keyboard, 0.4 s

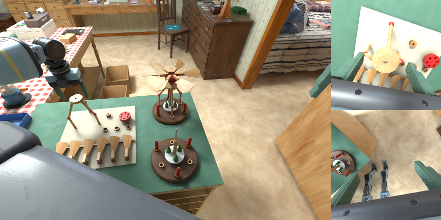R 384 209 240, 0 100 0, 93 0 -38, 110. L -394 435 511, 0 100 0, 98 1 21, 84. Base. Camera 616, 0 71 70, 100 0 0

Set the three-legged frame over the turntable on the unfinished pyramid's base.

L> f13
